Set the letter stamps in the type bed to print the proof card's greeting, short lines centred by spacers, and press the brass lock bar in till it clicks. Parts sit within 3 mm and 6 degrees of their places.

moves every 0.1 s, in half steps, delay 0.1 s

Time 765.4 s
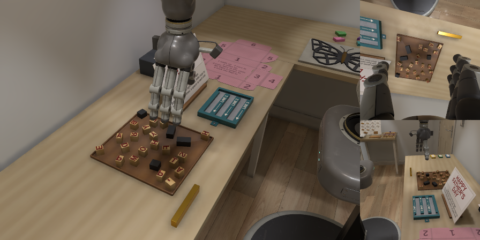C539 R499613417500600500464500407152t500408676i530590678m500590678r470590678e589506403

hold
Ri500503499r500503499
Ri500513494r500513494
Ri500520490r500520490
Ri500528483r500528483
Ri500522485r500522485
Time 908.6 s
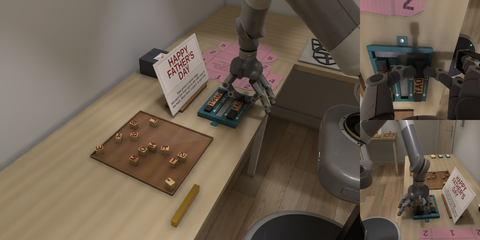C539 R559665488503600498587496451017t500478658i530606670m500518660r470606670e550532414

hold
hold
R500498500t500501499m500498499
Rt500499500m500499500
Rt500498500m500502500
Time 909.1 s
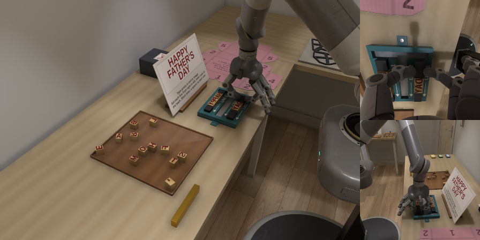C539 R559666488503600498587496451017t500478658i530606670m500518660r470606670e550532415

R500496500t500497500m500503500
R500486500t500498500i500505497m500504500r500505497
R501472498i500512492r500512492
R496456492i500513491r500513491
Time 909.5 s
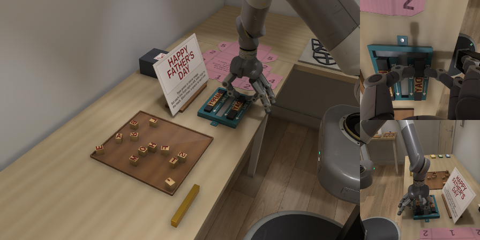C539 R559664488503600498587496451021t500476658i530607670m500520660r470607670e551531414

R487444481i500512491r500512491
R465448457i500508494r500508494
R445464430i500505496r500505496
R429482408
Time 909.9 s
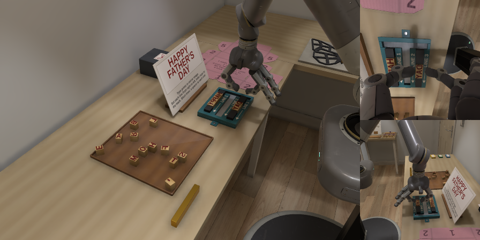C539 R553652481503600498587496451023t500475658i530623658m500522660r470623658e556524400

R419496397499500497500i500500499r500500499
R415500391i500503497r500503497
R415502391
R415500391i500503497r500503497
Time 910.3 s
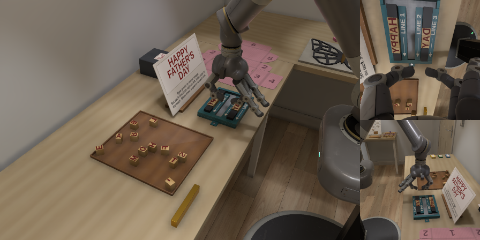C539 R535651458504600498587495451023t500475658i530621660m500522660r470621660e557524380

R415500391i500503497r500505496
R415502391498500499500
R414502393i500503497
R418504396r500503497
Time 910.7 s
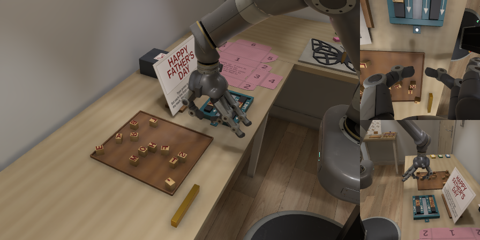C539 R517651433505600498587495450023t500475658i530620661m500522660r470623658e558529364

R422504402
R440504424498498499500i500503497
R459504449
R479504474i500503497
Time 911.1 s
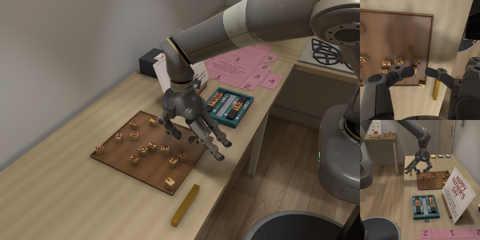C539 R502652414506600498587494451023t500475658i530618662m500522660r470623659e558534354

R494502492i500503497
R500500500i500503497
hold
Ri500505496
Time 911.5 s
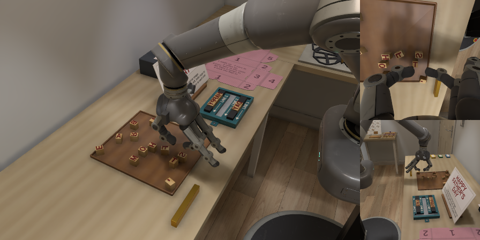C539 R500652412506600497587494451023t500475658i530616665m500522660r470623659e558535354

Ri500506495
hold
Ri500505496
Ri500505496
